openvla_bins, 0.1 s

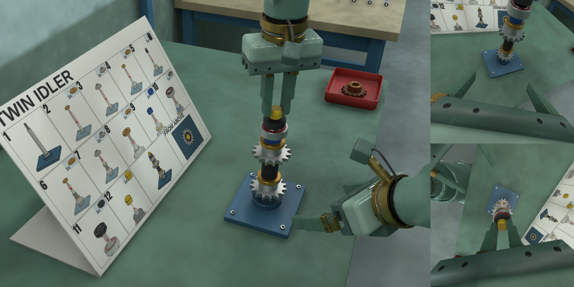R 98 -59 738, -1 80 59, -97 13 -18, 21. L 177 98 722, -47 16 87, 80 -36 49, 110. Base. Camera 610, 0 -80 -60

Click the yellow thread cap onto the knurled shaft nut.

128 127 128 128 128 128 101 128 128 128 128 128 128 255 128 128 128
